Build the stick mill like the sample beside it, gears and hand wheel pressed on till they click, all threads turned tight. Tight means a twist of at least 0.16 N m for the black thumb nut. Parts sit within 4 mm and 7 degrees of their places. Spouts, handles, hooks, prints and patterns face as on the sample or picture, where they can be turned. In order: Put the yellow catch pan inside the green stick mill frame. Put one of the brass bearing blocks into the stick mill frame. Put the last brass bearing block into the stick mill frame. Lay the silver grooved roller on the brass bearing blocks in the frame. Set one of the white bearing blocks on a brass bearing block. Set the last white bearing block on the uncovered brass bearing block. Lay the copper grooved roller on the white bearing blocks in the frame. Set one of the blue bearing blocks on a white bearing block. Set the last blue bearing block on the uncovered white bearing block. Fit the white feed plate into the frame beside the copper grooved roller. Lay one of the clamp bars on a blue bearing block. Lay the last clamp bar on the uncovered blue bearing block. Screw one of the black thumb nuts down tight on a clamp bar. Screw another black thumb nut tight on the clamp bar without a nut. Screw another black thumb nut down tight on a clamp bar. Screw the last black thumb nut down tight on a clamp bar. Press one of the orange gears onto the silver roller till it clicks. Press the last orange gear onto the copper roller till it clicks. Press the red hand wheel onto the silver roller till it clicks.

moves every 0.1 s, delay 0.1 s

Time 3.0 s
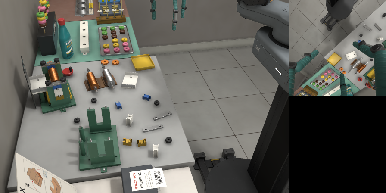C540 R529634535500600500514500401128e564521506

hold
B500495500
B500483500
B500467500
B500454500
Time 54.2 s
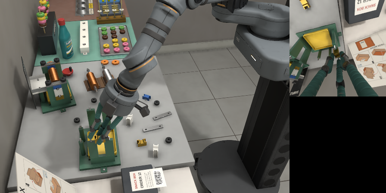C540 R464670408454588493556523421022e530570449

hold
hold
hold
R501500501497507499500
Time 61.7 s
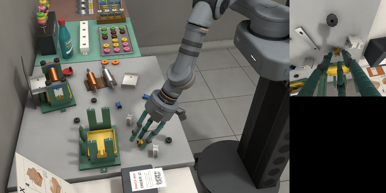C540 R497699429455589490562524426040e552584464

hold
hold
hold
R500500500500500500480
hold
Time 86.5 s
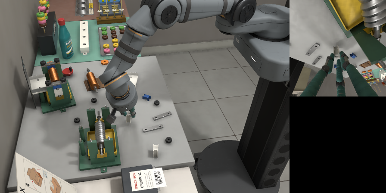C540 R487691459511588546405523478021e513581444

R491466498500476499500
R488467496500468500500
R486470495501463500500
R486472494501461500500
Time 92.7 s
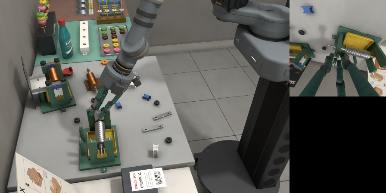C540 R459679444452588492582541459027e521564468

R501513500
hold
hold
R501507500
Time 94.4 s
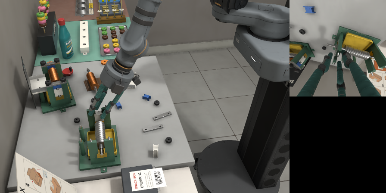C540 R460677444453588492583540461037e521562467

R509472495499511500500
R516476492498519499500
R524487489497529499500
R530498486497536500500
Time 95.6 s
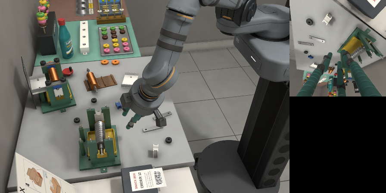C540 R490673430471588537478531408040e533559429

R531515485499538504500
R531515486499537504500
R528514487499534503500
R523511489499529503500
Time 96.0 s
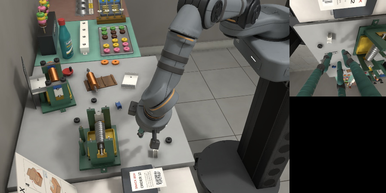C540 R505680423493588547425526440040e534569419

R516508492499520502500
R510505495500512501500
R504502498500506500500
hold
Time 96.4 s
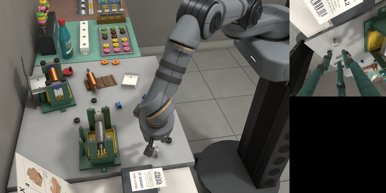C540 R511683420503588548411524462040e534574416

hold
hold
hold
R500504500
R500509500499500501500
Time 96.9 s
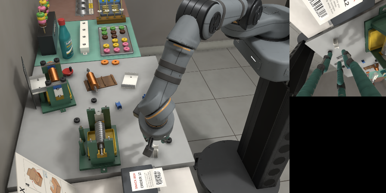C540 R511683419504588548410524463040e533575416

R500516500
R500521500
R500521500500499500500
R499518500
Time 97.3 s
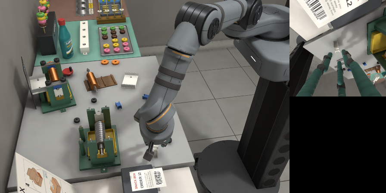C540 R512690420504588547410523463040e533579415

R500512500
R500506500
hold
hold
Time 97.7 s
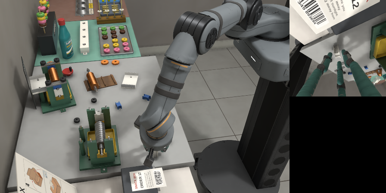C540 R511695420503588547410523462040e532584414

hold
R500500500499500500480
hold
hold
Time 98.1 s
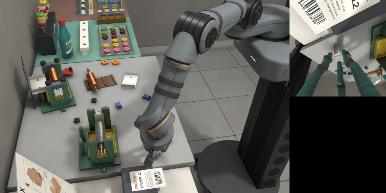C540 R511695420503589546410523462038e532584414

hold
hold
hold
hold
hold
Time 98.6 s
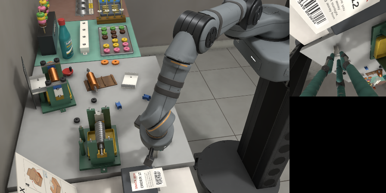C540 R511695420503589546410523462022e532583415

R500496500
R499491500
R496481499500496500500
R492473498501491500500
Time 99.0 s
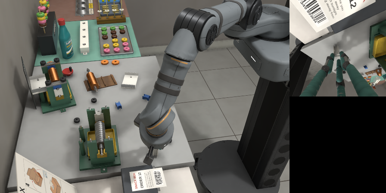C540 R511693419503589546410523462022e532582415

R485467497501482500500
R478466495500473500500
R470467494500466500500
R466469493501461500500
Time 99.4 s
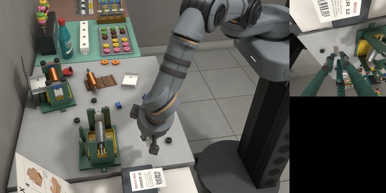C540 R503678418488589544427522435022e535570417

R464471491501459500500
R464471490500459501500
R464472490500459501500
R464475491500459500500
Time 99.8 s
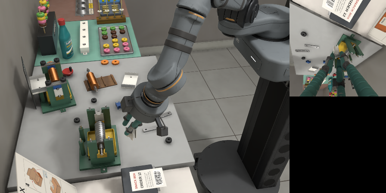C540 R489667414466589532472523407022e538558424

R463481490500459500500
R462488489500460500500
R465497490500466500500
R471505492500473500500
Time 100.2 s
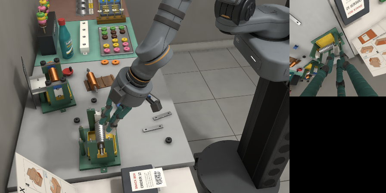C540 R471658410454589503538523410022e535550436

R481512495500483500500
R490514497499491500500
R496511498
R499507499
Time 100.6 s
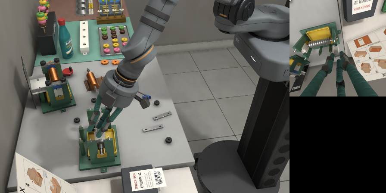C540 R464663408455589492557523421022e529554440

hold
hold
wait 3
R500501500
R500501501501499501500
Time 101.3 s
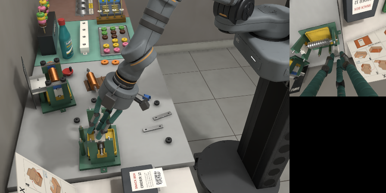C540 R464664408454589492557522421022e528555440

R500502501
R500503500
R500504500
R500506500
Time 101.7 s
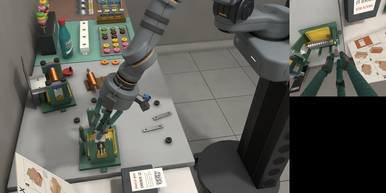C540 R464665408454588492558523422022e528556440

R500506500
R500506500
R500506500500499500500
R500506500
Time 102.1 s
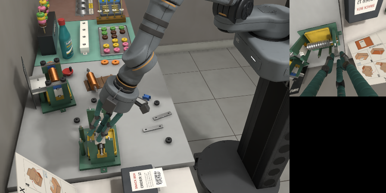C540 R464668408454588492558523422022e527558440

R500506500
R500506500
R500505500
R500503500
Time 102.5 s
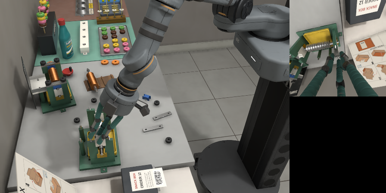C540 R464671408454588492558524422022e526560440

hold
R500501500
hold
R500500500
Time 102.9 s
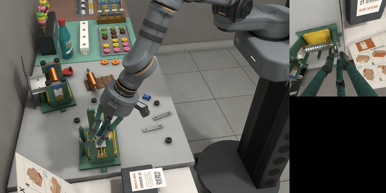C540 R464671408454588492558523422022e526561440

hold
hold
R501500500497508499500
R501500501493515499500
R501501501491517499500
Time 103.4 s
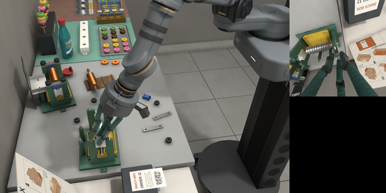C540 R464671408454588493552521417022e526561440

R502501502491517498500
R502501502491517498500
R502501502491518498500
R503501502491518498505
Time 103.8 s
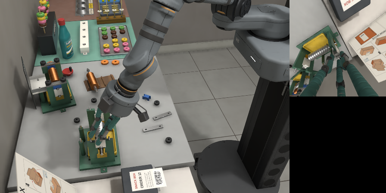C540 R464672409453588493531509405024e527562441

R503502502491518498500
R503503501493514498500
R503505500496509498507
R503507500
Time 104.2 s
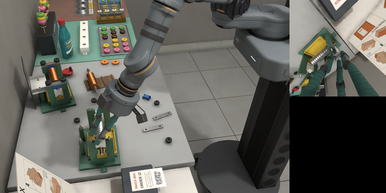C540 R464672409453588492519501402026e527563443

R503511500498505499500
R502515499
R502519499500502498500
hold
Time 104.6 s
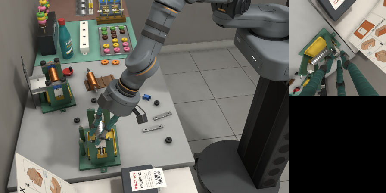C540 R464672409452587492517500401028e527564443

R502517499
hold
hold
R502514499
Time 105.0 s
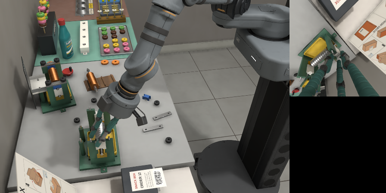C540 R464674409453588492518501402028e527565443

R501517499500502498500
R501521499
R501523499
R501520499
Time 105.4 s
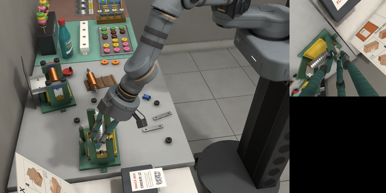C540 R464677409453588493518501402027e526567442

R501519499
R501518499
R501516499
hold
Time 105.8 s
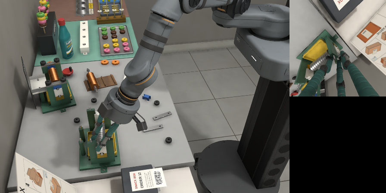C540 R464679409453588492518501402027e525570442

hold
R501509499
R501502499500503499510
R501501500500503499509
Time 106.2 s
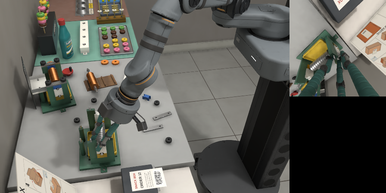C540 R464679409453588492518501402027e526570442

hold
hold
R500500500499501499500
hold
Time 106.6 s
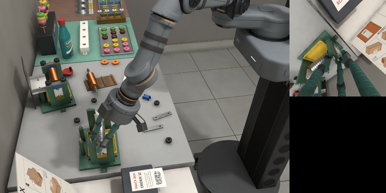C540 R465680409453588493516501401037e526569442

hold
hold
R500495500
R500488500
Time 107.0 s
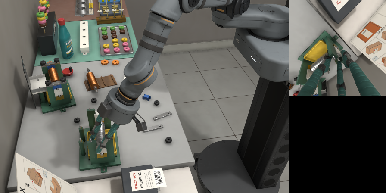C540 R465679409454588493516500401037e526569442

R499479503500501500500
R499472509500503499530e502474503
R496472521500507497500e500471508
R494477533499511496500e497475514
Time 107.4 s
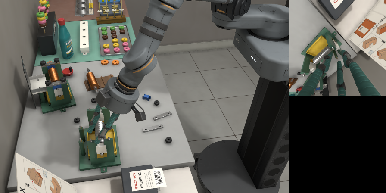C540 R464669412454589494513500401038e527561443

R491488547498515494500e492483523
R489496557498518493500
R489500562498520493500
R489501561497521493500
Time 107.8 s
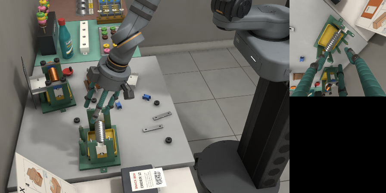C540 R460664433462592501489497401067e524553453

R489502560496520493500
R489505560495520494500
R489509560495520494500
R489513558495520495500
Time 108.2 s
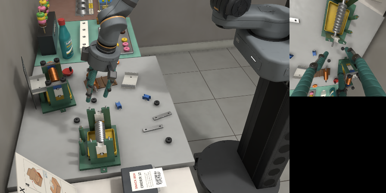C540 R456666460472596505458493409067e518553468

R489517557494520495500
R490519557494520496500
R489520557494520496500
R489519556493520497500
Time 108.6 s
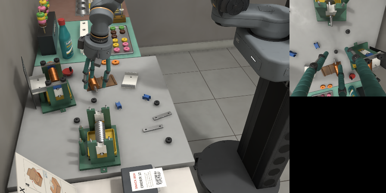C540 R452673485481598504432489427067e511560486

R489519556493520498500
R489519556493519499500
R490517551494518499500
R491515543495515499500
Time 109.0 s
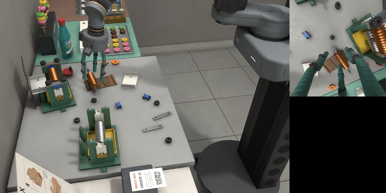C540 R448681507485599499415486449067e507573504

R493511530496511500500
R496506518498506500500
R498502508500503500500
hold
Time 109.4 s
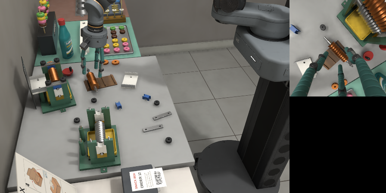C540 R445686522486599495407485466067e506584514

R499500499500500501500
hold
hold
hold
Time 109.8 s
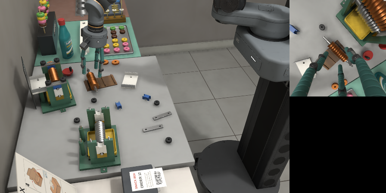C540 R445686522485599495407484466067e506584515

R500500500
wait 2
R500504500
R500509500
R499516500
R499521500
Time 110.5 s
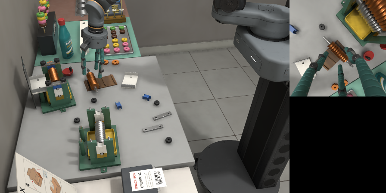C540 R445687522485599495407484466067e506585515

R500522500
R500519501
R499512501
R500506500
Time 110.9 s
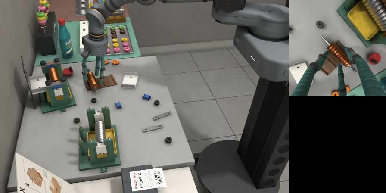C540 R445696522486599495407485466067e506593515

R500502500
R500501500
hold
R500500500500500500477
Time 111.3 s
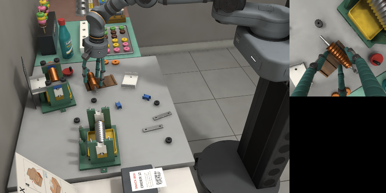C540 R445698522485599495407484466067e506595515

hold
hold
hold
hold
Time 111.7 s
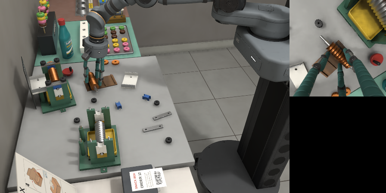C540 R445698522485599495407484466053e506595515

hold
hold
hold
hold
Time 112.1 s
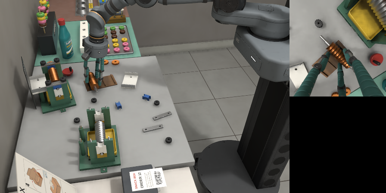C540 R445698522485599495407484466052e506595515

R500500500500500500490
hold
hold
hold
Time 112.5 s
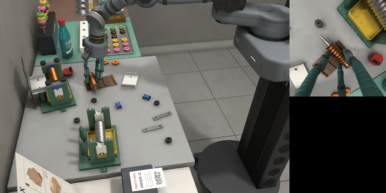C540 R445698522485599495407484466051e506595515

hold
R500496500
R500490499
R500478495
R502467489500501500500
R505458478501502499500
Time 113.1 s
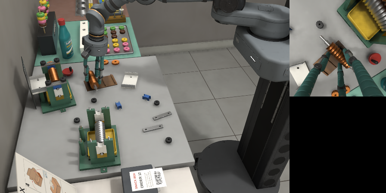C540 R445694521485599495407484466051e506590514

R508454467501502498500
R510454458501502497500
R511457454501503496500
R511462449501503497500
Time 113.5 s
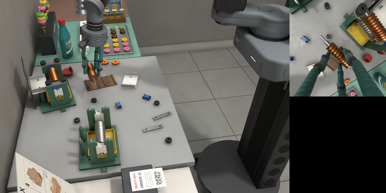C540 R448676508487599496406487469051e507571505

R512469446500504497500
R514479442500504497500
R514487440501503497500
R514493437501503497500e505496462
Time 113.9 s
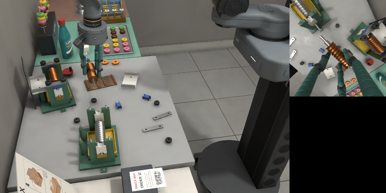C540 R453663485491600498404491475051e511560489

R514496438500503497500
R514498439500503497500
R514499438500503497500
R514499437500503498500
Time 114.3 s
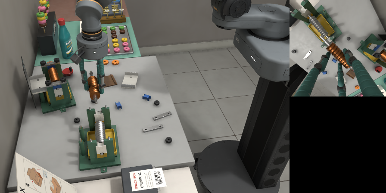C540 R458661462495600499402495478051e512560472

R513500441500503499500
R511504453500503499500
R508510466500502499500
R504516481
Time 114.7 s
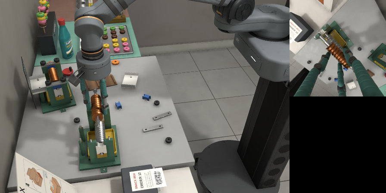C540 R463662435499600500401499483051e514564455

R501520492
R500519498499500500500
R500516500
R500512500
